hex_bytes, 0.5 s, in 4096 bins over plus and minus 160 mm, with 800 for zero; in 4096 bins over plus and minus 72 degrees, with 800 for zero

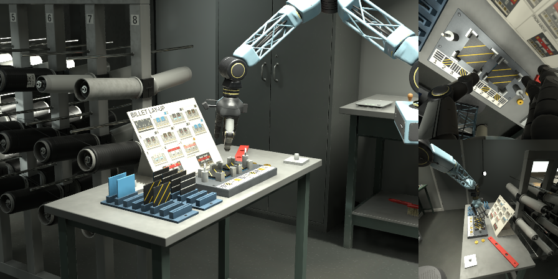R 66 511 2188, -7 100 2, -5 -2 100, 92, tips 0 -31 175, 30 107 170, 0 84 178, -30 107 170. Base. Camera 1509, 0 22 98, 100 0 0

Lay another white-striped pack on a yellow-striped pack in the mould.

9AF5A97F67C66E5277646800800800800800800800800800800800800800800800
